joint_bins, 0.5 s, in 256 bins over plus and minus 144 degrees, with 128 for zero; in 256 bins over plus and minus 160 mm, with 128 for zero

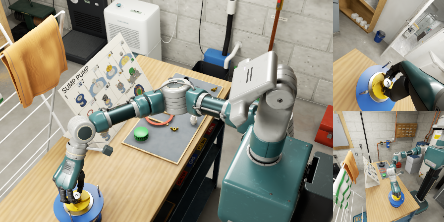R joints 76 15 -81 73 98 -61 -40, 565 124 145, 0 -1 -100, -1 100 -1, 20, tips 14 29 124, 24 64 125, 7 65 125, -10 40 62, -21 40 56. Torso joints 758. Base. Camera -15 620 1194, 33 -64 -70, -89 -45 -1

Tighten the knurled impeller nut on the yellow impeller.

130 130 122 142 95 129 190 13 128 128 128 128 128 128 128 128 128 128 128 126 127 129 125 128 128 128 128
